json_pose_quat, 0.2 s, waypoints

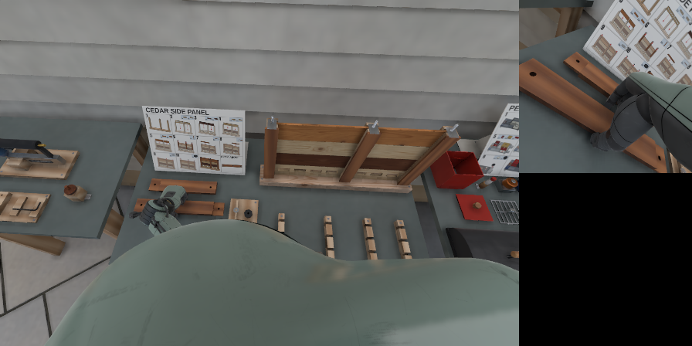R 611 128 699, 0 0 -100, 89 -45 0, 35, tips 20 17 149, 20 91 150, 8 53 85, -13 49 76. Base. Head -24 60. Camera 91 -27 1688, 46 -20 -87, -40 -92 0
{"arm": {"position": [0.611, 0.128, 0.699], "rotation": [0.002, -0.851, -0.525, 0.001], "gripper": 0.035, "thumb": [0.020, 0.017, 0.149], "index": [0.020, 0.091, 0.150], "middle": [0.008, 0.053, 0.085], "ring": [-0.013, 0.049, 0.076]}, "base": [0.000, 0.000, 0.000], "head": [-0.414, 1.045]}

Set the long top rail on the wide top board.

{"arm": {"position": [0.613, 0.127, 0.699], "rotation": [0.001, -0.851, -0.525, 0.001], "gripper": 0.044, "thumb": [0.019, 0.013, 0.149], "index": [0.019, 0.101, 0.150], "middle": [0.008, 0.053, 0.090], "ring": [-0.013, 0.049, 0.080]}}
